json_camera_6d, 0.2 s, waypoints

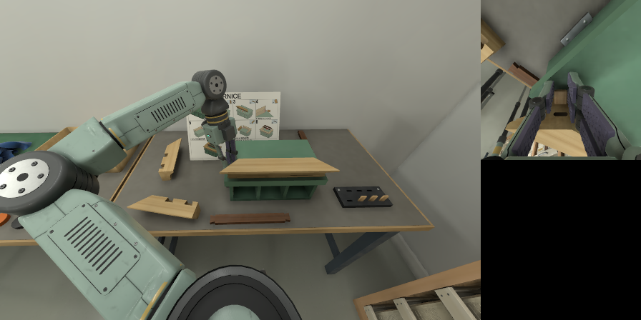R -38 9 560, 17 82 55, 69 -50 52, 19. Base. Camera 1351, 0 -72 -69
{"arm": {"position": [-0.038, 0.009, 0.560], "rotation": [-0.699, -0.290, 0.654, 0.694, -0.496, 0.522], "gripper": 0.019}, "base": [0.000, 0.000, 0.000]}

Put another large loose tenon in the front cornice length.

{"arm": {"position": [-0.034, 0.012, 0.557], "rotation": [-0.698, -0.302, 0.650, 0.696, -0.499, 0.516], "gripper": 0.000}, "base": [0.000, 0.000, 0.000]}
